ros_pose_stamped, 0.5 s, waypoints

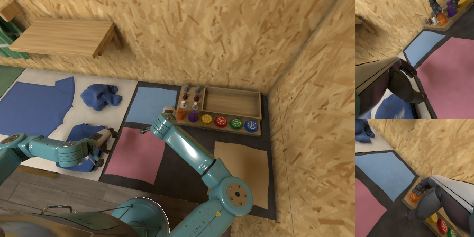R 568 -192 118, 4 0 -100, 100 9 4, 58, tips 15 10 124, 21 83 125, 4 83 125. L 429 57 85, 2 0 -100, -100 3 -2, 58, tips 15 -10 124, 21 -83 126, 4 -84 126. Base. Camera 248 -334 781, 46 15 -88, 19 -98 -6
right_pose: {position: {x: 0.5675, y: -0.1920, z: 0.1178}, orientation: {x: 0.674, y: 0.738, z: 0.014, w: 0.012}}
right_gripper: {position: 0.0582}
right_thumb: {thumb_x: 0.0149, thumb_y: 0.0102, thumb_z: 0.1242}
right_index: {index_x: 0.0213, index_y: 0.0833, index_z: 0.1255}
right_middle: {middle_x: 0.0039, middle_y: 0.0834, middle_z: 0.1253}
left_pose: {position: {x: 0.4291, y: 0.0570, z: 0.0846}, orientation: {x: -0.697, y: 0.717, z: -0.008, w: 0.007}}
left_gripper: {position: 0.0581}
left_thumb: {thumb_x: 0.0151, thumb_y: -0.0101, thumb_z: 0.1244}
left_index: {index_x: 0.0213, index_y: -0.0829, index_z: 0.1255}
left_middle: {middle_x: 0.0036, middle_y: -0.0836, middle_z: 0.1256}
base: {forward: 0.0000, left: 0.0000, turn_left: 0.000}

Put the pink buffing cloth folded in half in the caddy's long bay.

right_pose: {position: {x: 0.4485, y: -0.1508, z: 0.0856}, orientation: {x: 0.702, y: 0.712, z: 0.013, w: 0.013}}
right_gripper: {position: 0.0581}
right_thumb: {thumb_x: 0.0149, thumb_y: 0.0099, thumb_z: 0.1242}
right_index: {index_x: 0.0213, index_y: 0.0835, index_z: 0.1255}
right_middle: {middle_x: 0.0039, middle_y: 0.0836, middle_z: 0.1254}
left_pose: {position: {x: 0.4275, y: 0.0529, z: 0.0476}, orientation: {x: -0.707, y: 0.707, z: -0.007, w: 0.007}}
left_gripper: {position: 0.0580}
left_thumb: {thumb_x: 0.0152, thumb_y: -0.0104, thumb_z: 0.1244}
left_index: {index_x: 0.0212, index_y: -0.0828, index_z: 0.1254}
left_middle: {middle_x: 0.0036, middle_y: -0.0838, middle_z: 0.1256}
base: {forward: 0.0000, left: -0.0001, turn_left: 0.000}
